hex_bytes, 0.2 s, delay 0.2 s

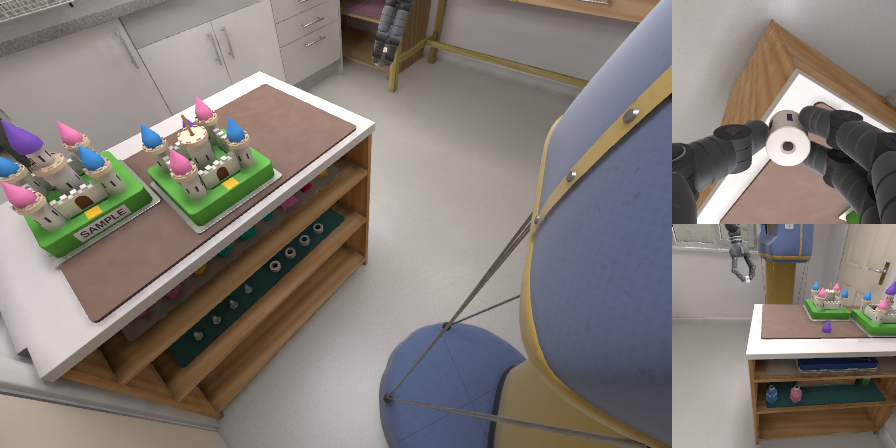R 99 336 787, -24 97 -6, -21 -11 -97, 21, tips 0 -22 177, 15 20 178, -15 22 178. Camera 1305, -5 79 61, 100 6 0

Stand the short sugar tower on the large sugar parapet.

7848507D67FF8107CEF51800800800800800800800800800
